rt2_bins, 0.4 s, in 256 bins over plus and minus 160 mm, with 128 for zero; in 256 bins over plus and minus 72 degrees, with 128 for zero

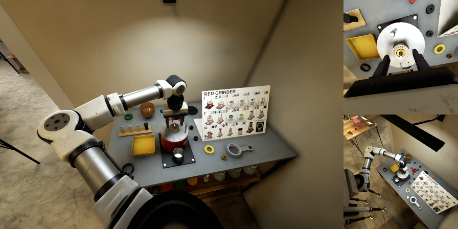R 671 18 168, 0 0 -100, 24 -97 0, 62. Base. Head 4 44. Camera 252 5 634, 72 5 -69, 6 -100 0

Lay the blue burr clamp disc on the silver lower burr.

0 129 128 168 128 128 128 112 128 128 128 128 128
